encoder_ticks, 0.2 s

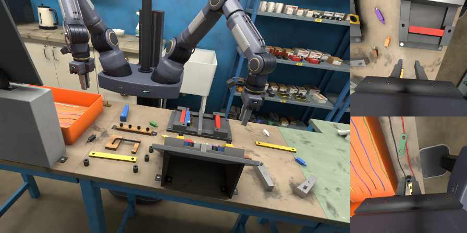R joints 11 19 23 128 -39 46 -41, 336 -184 85, 0 0 -100, -99 12 0, 14. L joints 25 30 -17 81 -8 57 56, 430 520 91, 0 0 -100, -100 -2 0, 33. Torso joints 582. Base. Camera 1128 301 487, -85 -6 -52, -13 99 10
2176,2261,2308,3507,1600,2569,1577,14,2333,2389,1855,2974,1952,2698,2684,33,582,0,0,2048

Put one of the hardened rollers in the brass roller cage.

2055,2337,2331,3475,1588,2588,1706,0,2416,2471,1869,2791,1988,2781,2587,33,582,0,0,2048
